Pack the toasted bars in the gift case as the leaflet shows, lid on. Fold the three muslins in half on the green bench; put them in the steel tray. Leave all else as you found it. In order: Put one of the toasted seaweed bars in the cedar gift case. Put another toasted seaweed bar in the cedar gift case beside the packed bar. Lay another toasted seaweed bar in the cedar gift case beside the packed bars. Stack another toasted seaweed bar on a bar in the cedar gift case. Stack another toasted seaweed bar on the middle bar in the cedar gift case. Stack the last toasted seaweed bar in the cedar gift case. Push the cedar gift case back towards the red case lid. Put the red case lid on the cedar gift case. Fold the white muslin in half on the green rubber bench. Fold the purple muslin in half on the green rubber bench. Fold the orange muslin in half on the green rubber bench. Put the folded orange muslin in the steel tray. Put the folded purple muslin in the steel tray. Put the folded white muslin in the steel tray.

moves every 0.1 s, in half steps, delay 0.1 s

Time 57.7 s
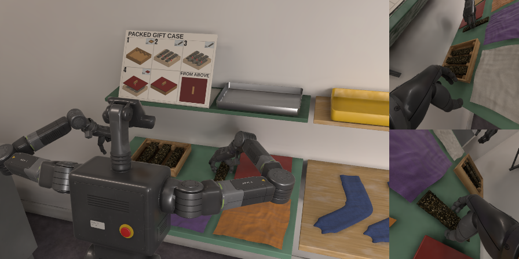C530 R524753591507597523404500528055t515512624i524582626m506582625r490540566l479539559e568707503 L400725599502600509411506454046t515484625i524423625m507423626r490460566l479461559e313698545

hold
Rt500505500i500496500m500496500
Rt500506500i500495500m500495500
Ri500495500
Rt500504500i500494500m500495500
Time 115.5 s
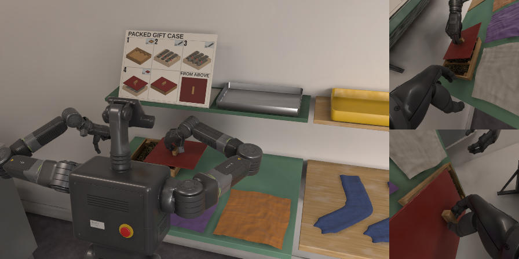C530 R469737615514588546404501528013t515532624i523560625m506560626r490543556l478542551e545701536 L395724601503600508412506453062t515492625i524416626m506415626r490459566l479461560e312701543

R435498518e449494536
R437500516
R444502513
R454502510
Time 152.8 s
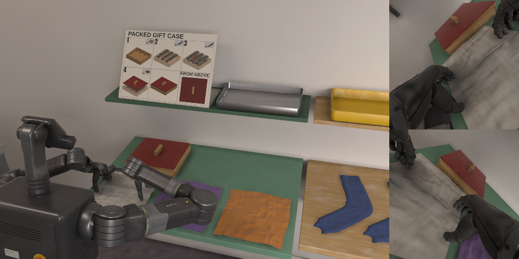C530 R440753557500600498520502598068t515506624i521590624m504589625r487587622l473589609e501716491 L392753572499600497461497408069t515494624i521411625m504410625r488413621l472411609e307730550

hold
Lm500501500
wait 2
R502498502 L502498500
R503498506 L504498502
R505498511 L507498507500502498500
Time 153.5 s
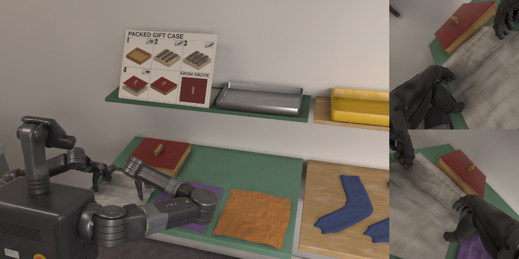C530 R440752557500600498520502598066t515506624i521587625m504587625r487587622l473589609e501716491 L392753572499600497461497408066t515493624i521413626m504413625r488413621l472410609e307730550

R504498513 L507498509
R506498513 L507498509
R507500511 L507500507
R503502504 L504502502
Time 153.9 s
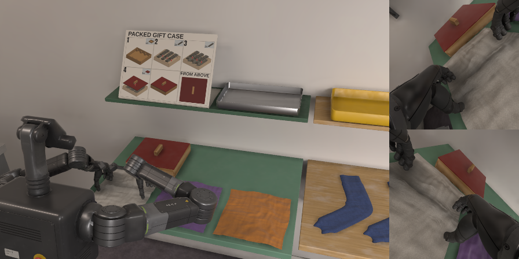C530 R441752560499600498520502598066t515506624i521587625m504587625r487587622l473589609e501716491 L393753574500600497460497408066t515493624i521413626m504413625r488413621l472410609e308729550

R502504500 L502504500
R500504498
hold
hold
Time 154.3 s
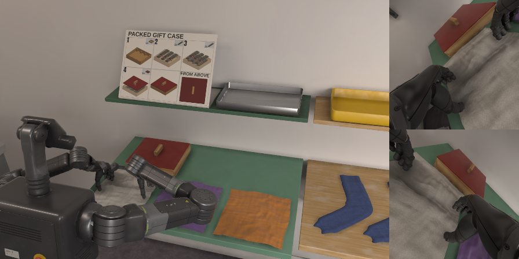C530 R442753561500600498520502598066t515506624i521587625m504587625r487587622l473589609e501716491 L394753574500600497460497408066t515493624i521413626m504413625r488413621l472410609e309730550

R498498500
hold
R498500498 L498500498
R500502498 L498504498
R500506498 L498506498
R500508498 L498508498
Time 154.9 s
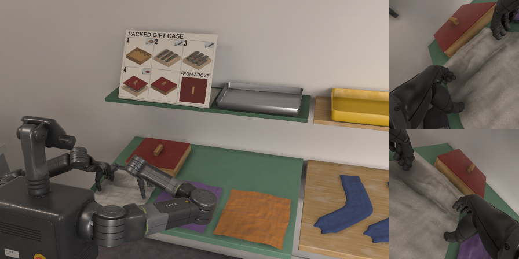C530 R442754561500600498520502598066t515506624i521587625m504587625r487587622l473589609e501716491 L394754574500600498460498408066t515493624i521413626m504413625r488413621l472410609e309730550

Rm500500501 Lm500501501
hold
R498508498
L498508498
Li500500499m501500501
Rm501501502 L498508498
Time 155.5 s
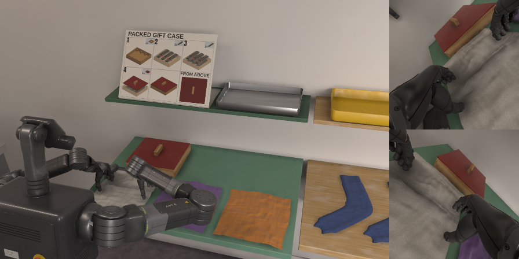C530 R442754561500600499520501598065t515506624i521587625m504586625r487587622l473589609e501717491 L394754574500600499460499408065t515493624i521413626m504413625r488413621l472410609e308730550

hold
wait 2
L498508498498500502500
R499506496500500502500 L499506496500500500500i500500501m500500502
Rm501502501
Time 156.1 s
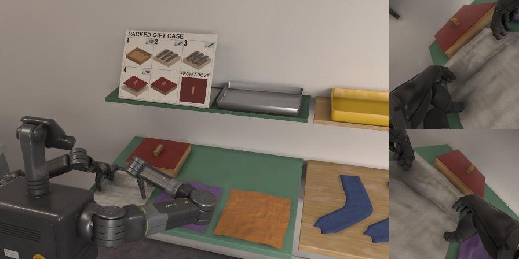C530 R442754561500600500520500598065t515506624i521587625m504586625r487587622l473589609e501717491 L394754575500600500460500408065t515493624i521413625m504414625r488413621l472410609e309730550

hold
Lm500499501
Rm501503501
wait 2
Rt500505500i500494500m500495500r500495500l500493500 Lt500494500i500505500m500506500r500506500l500507500
Rt500511500i500489500m500489500r500489500 Lt500489500i500510500m500511500r500511500l500511500
R498508498t500505500i500497500m500498500r500494500 Lt500495500i500501500m500502500r500505500l500505500
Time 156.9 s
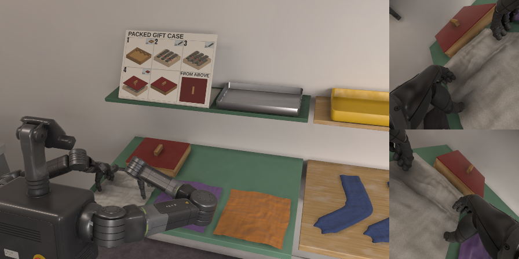C530 R442754561500600501520499598064t515507624i521586625m504586625r487586622l473588609e501717490 L394754574501600501460501408064t515493624i521414626m504413626r488414621l472412609e308731550

Rt501513499i500495500m500495500r500496500l500497500 Lt501487499i500504499m500506499r500503500l500502500
Rt502521497i500492499m500492499r500498500l500496500 Lt502480497i500508499m500509499r500502500l500501500
R499506496t502522497i500490499m500491499 Lt502478497i500511499m500510499
Rt501518497i500490499m500488499r500495500l500495500 Lt501481496i500509499m501511499r500504500l500504500
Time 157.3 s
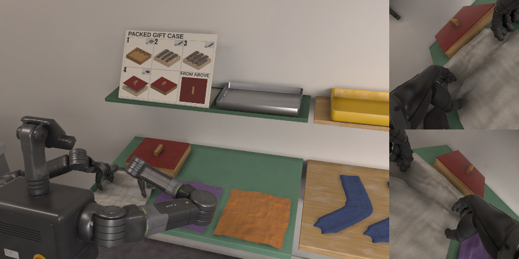C530 R442754561500600500520500598047t515519624i521577625m504585625r487579622l473581609e501717491 L394754574501600500460500408048t515482624i521422625m504416625r488421621l472419609e308731550

Rt500510498i500492499m500486499r500493500l500493500 Lt500489498i500508499m500513499r500506500l500506500
Rt500502500i500496500r500492500l500493500 Lt500499500i500505499r500507500l500507500
R499506494t499497501m500491500r500493500l500493500 Lt500504502i500502500m500508500r500507500l500507500
R499506494t499494502m500493501r500494500l500494500 Lt499507502m500506500r500506500l500506500
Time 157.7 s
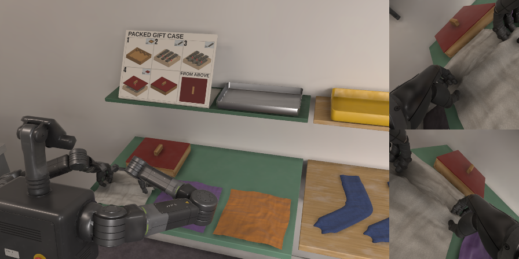C530 R442754561500600500520500598019t516536621i521566624m504575624r487572622l473573609e501717491 L394754575501600500460500408020t516463621i521432624m504424624r488427621l472426609e308731550

Rt499494502 Lt499507502
Rt500495501m500495500r500497500l500497500 Li500499501
Rt500496501i500501501r500498500 Lt500504501i500498501m500504500
Rt500497501 Lt500504501
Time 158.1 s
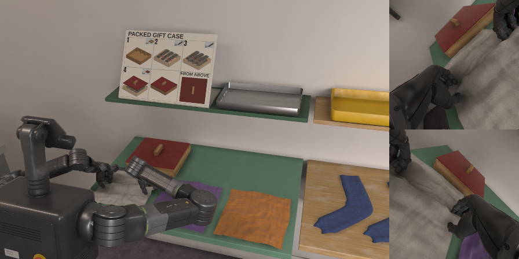C530 R442754561500600501520499598025t515530623i521566624m504573625r488566622l472567609e501717490 L394754575501600500460500408027t515470623i521431625m504426625r488433621l472431609e308731550

Rt500497501l500499500 Lr500501500l500501500
Rr500499500
hold
Rt500501500i500499500m500495500 L498506498t499500500i500499500m500505500
R499508496t500506499i500496499m500493499 Lt500495499i500502500m500506500
R500506498498500500500t501512497i500493498m500491499l500499500 L500506500t501488497i500505499m500508499
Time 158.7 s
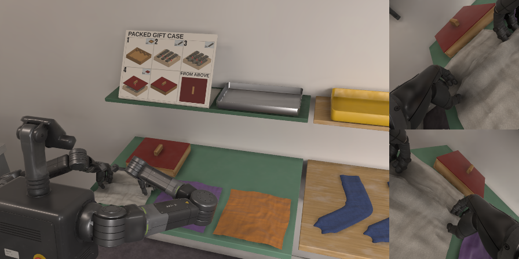C530 R442754561500600501520499598027t515528624i521567625m504573625r488564622l472566609e501717490 L394754575501600500460500408029t515473624i521431625m504426625r488434621l472432609e308731550

R500508500t501513496i500493498m500490498r500499500 L500506500t501486497i500506499
R500506500t501510497i500494499r500498500l500498500 L500506500500500500500t501489497i500506499m501508499r500501500l501501500
R500506500t500506498m501493499l500498500 L500504500i500504499m501508499r500502500l501502500
R500504500r500498500 L500504500t500496499i500503499r500503500l500503500
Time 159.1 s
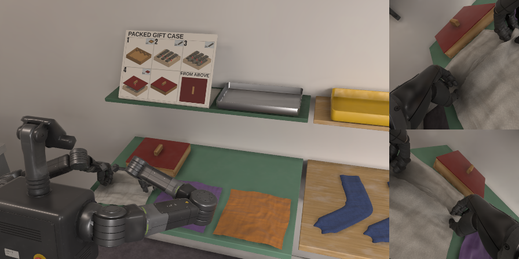C530 R442754562500600501520499598007t516541620i521559623m504567624r488562622l472564609e501717491 L394754576501600501460501408010t516459621i521438624m504431624r488435621l472433609e309731550

R500506500500500500500t500503500i499497500m500495500r500498500l500498500 L500504502i500503499m500507499r500503500l500503500
R498506502m500495500r500498500l500498500 L502504502t500498500r500503500
R498506502t500503499i500497499r500498500l500497500 L502504502t500498500i500502500m500505500l500502500
R500506502t500505499i500496499m500495500r500497500l500497500 L502504502500500500500i500502500m500504500r500502500l500502500
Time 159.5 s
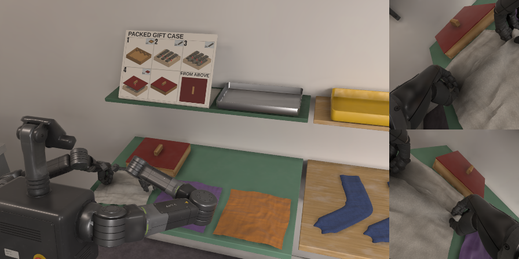C530 R442754563500600501520499598003t516542621i520557624m504562624r488560622l472562609e500717491 L395754577501600501460501408003t516456620i521441623m504436624r488438621l472436609e309731550

R500506502 L500506502t500498499i500502500m500504500r500502500l500502500
R500506502500500500500 L500506500t500498499i500502500m500504500r500502500l500502500
Rt501507498i500495499m500497500r500498500l500498500 Lt500497499i500502500r500502500l500502500
Rm500497500r500498500
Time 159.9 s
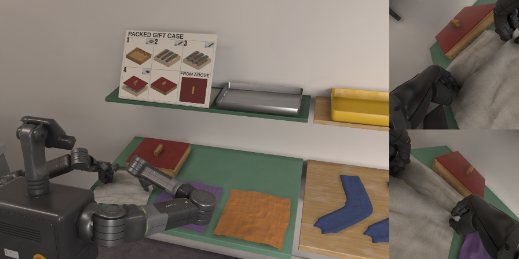C530 R442754564500600502519498598002t516541622i521556624m504559624r488557622l472559609e500717491 L395754577501600501460502408000t516455620i521443623m504439623r488441621l472438609e309731550

Rt501508497r500498500l500498500 Li500502500m500503500r500501500l500502500
Rt501509497i500495498m500497499r500498500 Lr500502500
Rl501499500 Lt500497500i500502500m500503500
Lt500496499i500502499m500504500l500501500
Rm501497500l500499500 L498506498
Lt501496498i500503499r500501500l500502500
hold
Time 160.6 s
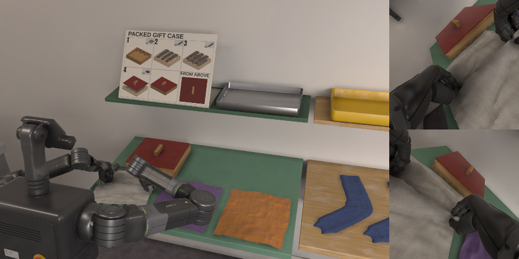C530 R442754564500600502519498598000t516541622i521556624m504558624r488554622l472557609e500717491 L395754578501600502460502408000t516454620i521443623m504441624r488443621l472441609e309731550

Rr500499500 Lt499511504i500495502m500497501r500500501
Ri499494498 Lt499507505i500499502r500504500l501505500
Li500500502r500505500
R498506498m500497499 Lt500500502i500501501m500498501r500506500l500505500
Rt501509497 Lt500498501i500504501r500505500l500505500
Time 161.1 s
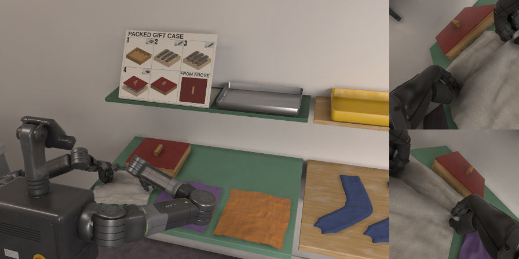C530 R442754564500600502520498598000t516542622i521556624m504557624r488554622l472556609e500717491 L395754577502600501460502408002t515458624i521443625m504439625r488447622l472446609e309731550

Lt499496500i500505500r500505500
Li500506500
Rl501499500 Lt499495499i500503499r500500499
Lt501493498i500506498m500502500r500496500l500496500
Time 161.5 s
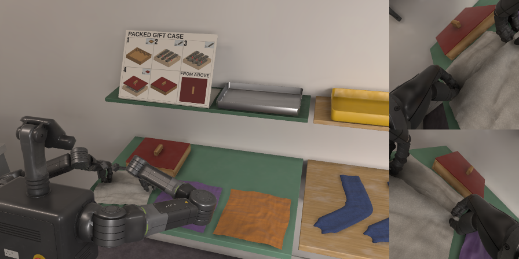C530 R442754564500600502519498598000t516542622i521556624m504557624r488554622l472556609e500717491 L395754578502600502460502408000t515457625i521446626m504438625r488452622l472451609e309730550

Ri500493498 Lt502486494i499510496m500504499r500496500
L499510496t502483492i499512495m500505498l500497500
R500502498 L499504494t502484493
R499500496t501510496m500497499 L499500496t503486494
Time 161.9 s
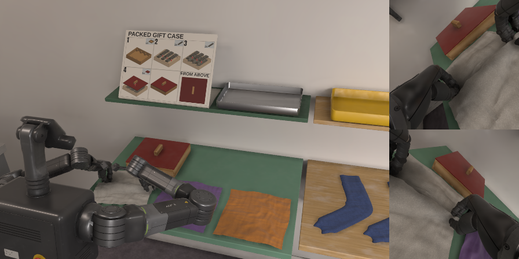C530 R442754564500600502519498598000t516542622i521556624m504557624r488554622l473555609e500717491 L395754578502600502460502408000t514453623i521446626m504441624r488449622l472447609e309730550

L499500496m500501500
Rr500499500 L499500496500500502500
Rm500497499
hold
